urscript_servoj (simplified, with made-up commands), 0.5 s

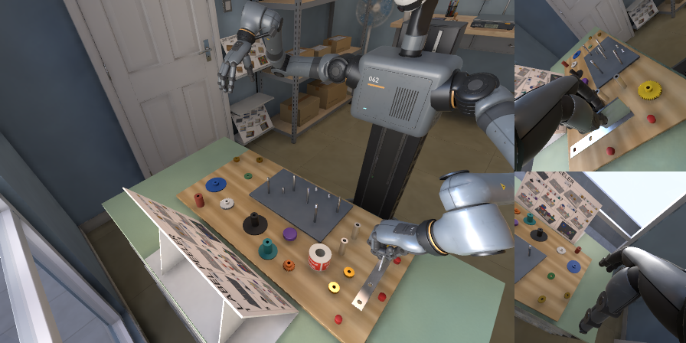R joints 3 80 38 125 85 -98 29, 450 -407 326, 0 0 -100, 100 0 0, 96, tips 17 -13 122, 29 106 123, 6 107 125, -18 107 121. L joints 51 58 -31 85 104 -88 -58, 601 239 112, 0 0 -100, 0 100 0, 0, tips 16 -41 123, 24 -55 124, 6 -55 125, -13 -40 60. Torso joints 606. Base. Camera 1032 287 662, -52 -57 -64, -70 71 -6
right: servoj([0.0562, 1.4021, 0.6648, 2.1768, 1.4846, -1.7092, 0.5141])
right: rq_move(0)
right: set_thumb([0.017, -0.013, 0.122])
right: set_index([0.029, 0.106, 0.123])
right: set_middle([0.006, 0.107, 0.125])
right: set_ring([-0.018, 0.107, 0.121])
left: servoj([0.8886, 1.0076, -0.5472, 1.4802, 1.8221, -1.5399, -1.0174])
left: rq_move(255)
left: set_thumb([0.016, -0.041, 0.123])
left: set_index([0.024, -0.055, 0.124])
left: set_middle([0.006, -0.055, 0.125])
left: set_ring([-0.013, -0.040, 0.060])
set_torso([0.606])
set_base([0.000, 0.000, 0.0000])

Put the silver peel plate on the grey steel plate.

right: servoj([0.0581, 1.4039, 0.6661, 2.1741, 1.4870, -1.7107, 0.5131])
left: servoj([0.8735, 1.0991, -0.5361, 1.7549, 1.7857, -1.3800, -0.6309])
left: set_thumb([0.023, -0.079, 0.101])
left: set_index([0.022, -0.035, 0.115])
left: set_middle([0.006, -0.035, 0.113])
left: set_ring([-0.013, -0.042, 0.056])
set_torso([0.605])
set_base([0.000, 0.000, -0.0002])
